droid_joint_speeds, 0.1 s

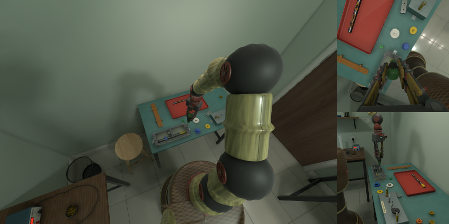R joints 6 8 29 109 0 33 -139, 499 -49 969, 1 0 -100, -74 -68 -1, 31. Torso joints 266. Base. Camera 47 180 1745, 55 -8 -83, -15 -99 0

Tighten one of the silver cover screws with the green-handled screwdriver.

[0.00, -0.02, 0.02, 0.02, -0.05, 0.02, 2.22, 0.99, 0.000, 0.000, 0.000, 0.00]
